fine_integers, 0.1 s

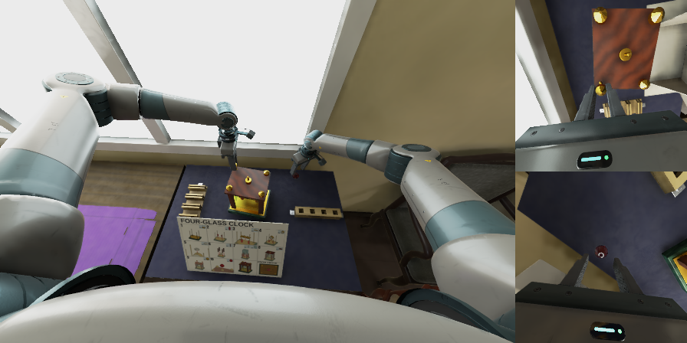R 710 -179 855, 12 8 -99, -54 84 0, 60. L 595 141 1021, -1 0 -100, -100 0 1, 24. Base. Camera 131 5 1631, 58 4 -81, 7 -100 0
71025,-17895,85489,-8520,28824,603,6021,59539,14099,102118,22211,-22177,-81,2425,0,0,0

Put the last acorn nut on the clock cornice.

71024,-17899,85500,-8520,28822,610,6021,59553,13444,102104,22211,-22175,-77,122,10,14,2
